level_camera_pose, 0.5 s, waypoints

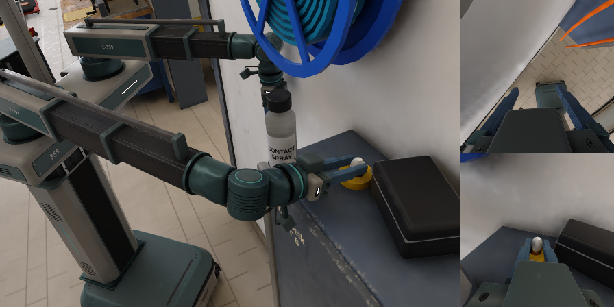R 165 495 540, 83 28 49, 52 -5 -85, 24. L 44 666 956, 0 100 0, -39 0 -92, 80. Camera 1755, -9 63 78, 99 14 0
R541624385583528549552495415024 L511666489500600500461500408080

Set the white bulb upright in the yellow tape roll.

R540623384583527549552495414039 L511667489500600500461500408080
